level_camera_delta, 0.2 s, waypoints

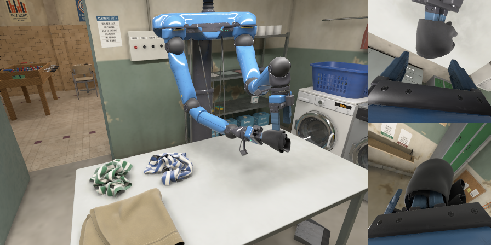R 373 430 798, 68 -15 -72, 61 66 44, 8. L 382 353 791, 13 98 -14, 74 0 68, 85. Base. Camera 1476, -1 39 92, 100 3 0

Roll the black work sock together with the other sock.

R500499500500500500492 L497533511500499500509 B500500500
